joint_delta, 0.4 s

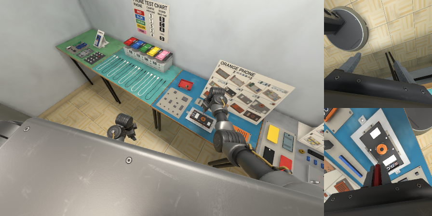R joints 34 -4 -6 54 2 -88 -42, 612 -195 98, 0 0 -100, -73 68 0, 16. L joints -14 -7 17 110 -25 -96 -46, 309 287 63, 0 0 -100, 80 60 0, 94. Torso joints 945. Base. Camera 115 18 841, 50 13 -86, 26 -97 0

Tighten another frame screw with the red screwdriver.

R509526516489237508217485 B500500500
